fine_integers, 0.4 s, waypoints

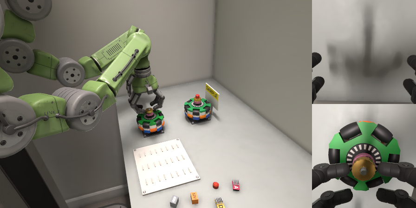R 382 131 87, 0 0 -100, -100 -9 0, 31, tips 19 -23 130, 18 24 131, -18 23 130, -18 -23 130. L 396 337 75, 0 0 -100, -100 0 0, 113, tips 18 65 147, 18 -65 147, -18 -65 147, -18 65 146. Base. Camera 293 -544 513, 15 85 -51, 97 -24 -10
38159,13061,8665,23206,-21160,31,3112,1852,-2347,13048,1842,2365,13064,-1842,2291,13016,-1842,-2261,13031,39645,33682,7490,22213,-22174,39,11340,1835,6479,14658,1842,-6461,14699,-1842,-6467,14686,-1842,6523,14640,0,0,0

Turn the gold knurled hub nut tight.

36852,12281,8645,30174,-8631,26,3178,1852,-2353,13020,1842,2354,13072,-1842,2317,13027,-1842,-2287,13043,39641,33687,7495,22111,-22292,32,11382,1835,6561,14662,1842,-6438,14691,-1842,-6444,14678,-1842,6593,14633,-31,31,-1
